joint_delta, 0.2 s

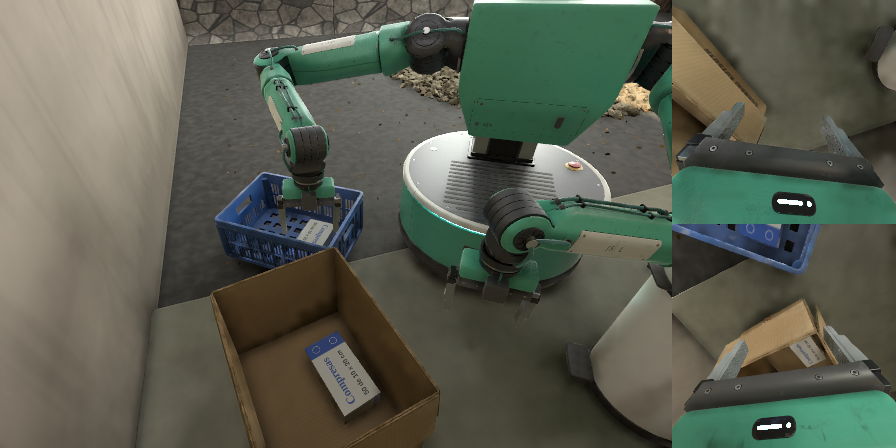R joints 39 79 -51 120 72 -82 14, 453 -430 313, 7 -3 -100, -42 91 -5, 110. L joints 64 9 -69 85 62 -103 68, 583 -39 321, 0 0 -100, 0 100 0, 110. Torso joints 68. Camera 1028 -138 857, -71 -28 -64, -34 94 -4

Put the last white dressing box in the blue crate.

R559397500437486397441500
